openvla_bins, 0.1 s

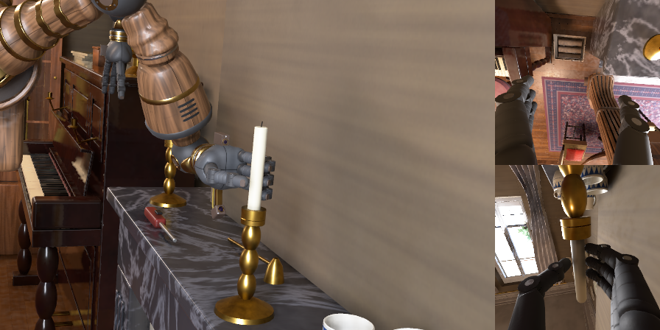R 7 25 1060, 48 20 -85, 87 0 49, 21, tips 0 -19 144, 23 20 146, 0 20 146, -23 20 146. L -386 -217 1968, -9 98 18, 36 20 -91, 126, tips 0 76 145, 23 -74 147, 0 -74 147, -23 -74 147. Camera 429, 9 -98 -18

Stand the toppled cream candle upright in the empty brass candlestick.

127 127 130 128 128 128 105 128 122 128 128 134 128 128 133 128 128 133 128 130 128 128 128 128 128 255 128 128 128 128 128 128 128 128 128 128 128 128
